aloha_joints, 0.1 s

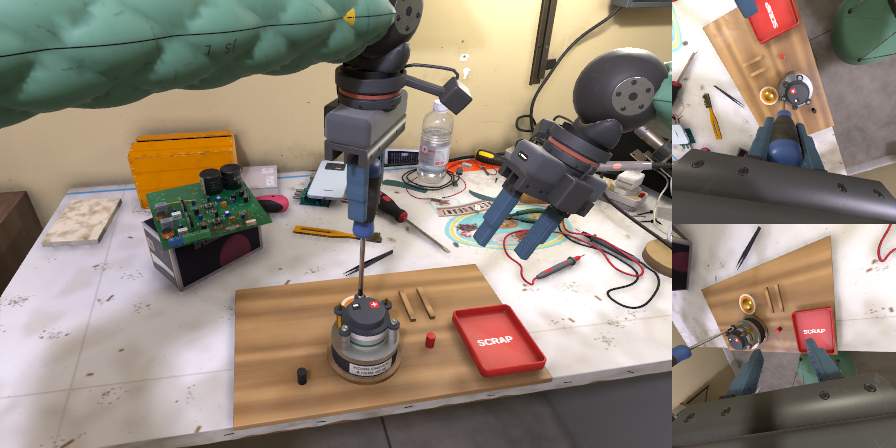R joints 125 77 -115 123 111 -71 64, 627 -362 923, 15 39 -91, -33 -84 -42, 60. L joints 112 9 -96 90 -68 88 -69, 708 -198 990, 0 0 -100, -53 85 0, 29. Torso joints 452. Camera 342 65 1261, 71 -43 -56, -52 -86 1
[1.962, 0.158, -1.668, 1.564, -1.191, 1.537, -1.198, 0.26, 2.176, 1.346, -1.999, 2.143, 1.945, -1.239, 1.120, 0.54, 0.452]

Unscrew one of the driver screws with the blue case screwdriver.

[2.003, 0.153, -1.720, 1.565, -1.147, 1.496, -0.717, 0.00, 2.177, 1.345, -1.997, 2.142, 1.946, -1.240, 1.121, 0.54, 0.451]
